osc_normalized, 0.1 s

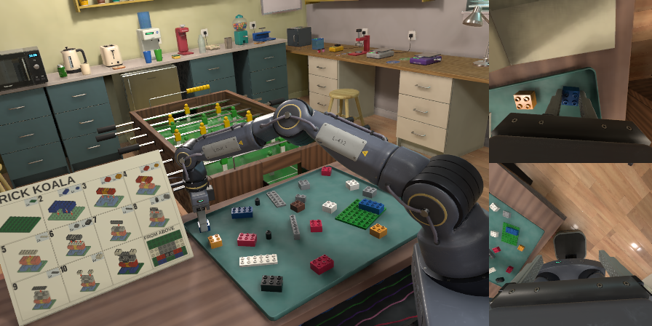R 376 -34 381, 0 0 -100, 0 -100 0, 110. L 239 788 23, 0 0 -100, 86 51 0, 31. Base. Camera -637 341 642, 86 29 -41, 28 -96 -10

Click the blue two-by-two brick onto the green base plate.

[0.000, 0.000, 0.000, 0.000, 0.000, 0.000, -1.00, -0.001, 0.000, 0.002, 0.000, 0.000, 0.000, 1.00, 0.000, 0.000, 0.000]
